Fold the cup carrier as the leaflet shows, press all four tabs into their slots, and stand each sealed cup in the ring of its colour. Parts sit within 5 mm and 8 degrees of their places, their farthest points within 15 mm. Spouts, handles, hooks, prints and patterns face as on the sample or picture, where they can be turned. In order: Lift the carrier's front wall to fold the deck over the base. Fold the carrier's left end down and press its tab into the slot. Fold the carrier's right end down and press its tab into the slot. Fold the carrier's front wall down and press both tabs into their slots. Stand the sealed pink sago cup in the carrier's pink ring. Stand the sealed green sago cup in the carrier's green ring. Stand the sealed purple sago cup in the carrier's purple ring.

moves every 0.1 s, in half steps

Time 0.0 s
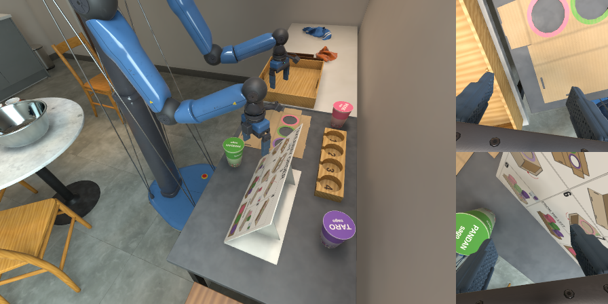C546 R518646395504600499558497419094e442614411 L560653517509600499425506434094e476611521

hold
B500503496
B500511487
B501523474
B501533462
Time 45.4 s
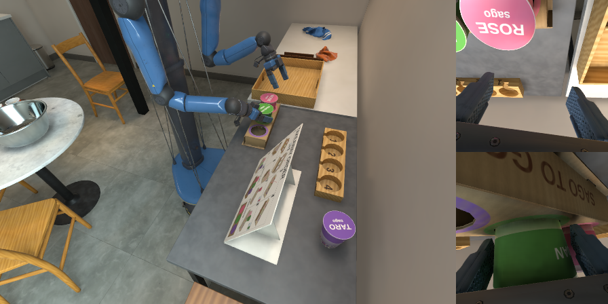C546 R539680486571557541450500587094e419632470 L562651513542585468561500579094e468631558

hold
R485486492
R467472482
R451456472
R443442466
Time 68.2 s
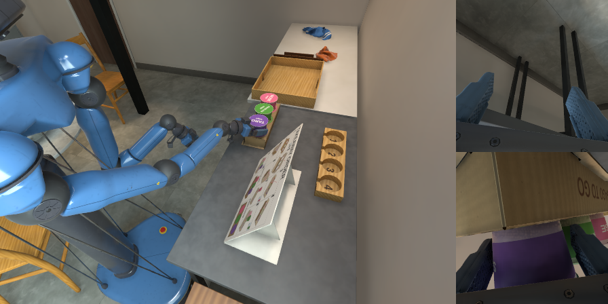C546 R530679463579538548448500586094e437650371 L453704455551585513476500597094e359684410

R488492490
R472486479
R457480472
R451470469
R451458469497502506500
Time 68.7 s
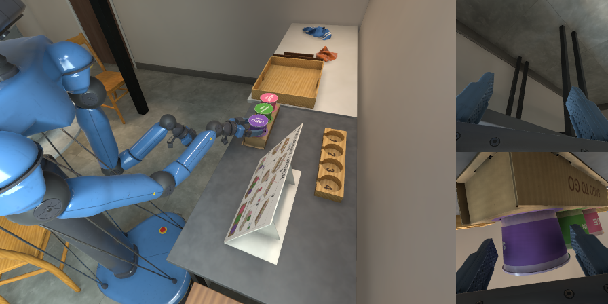C546 R522674457579538548448500585094e430660364 L453704455551585513476500597094e359684410

R451446472493502513500
R455436476488500519500
R462434481485500522500
R474442487490500518500
R482460490493500513500
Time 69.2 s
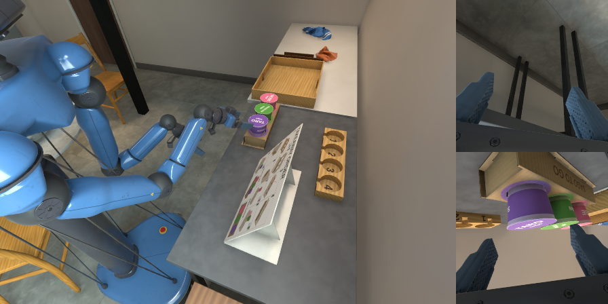C546 R511658451572554544448500586094e429660365 L453704455551585513476500597094e359684410

R492480494496502507500
R499492499
hold
hold
hold
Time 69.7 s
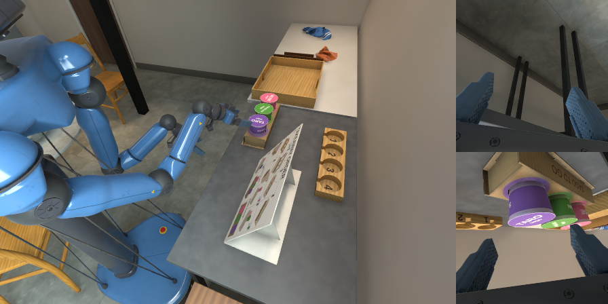C546 R510656451571557542449500586094e429659366 L453704455551585513476500597094e359684410

hold
hold
hold
hold
hold
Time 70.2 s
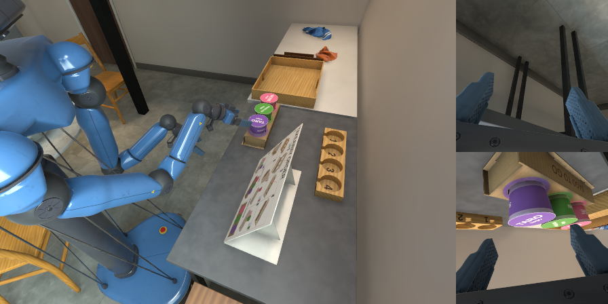C546 R510656451571557542449500586094e430659366 L453704455551585513476500597094e359684410

done
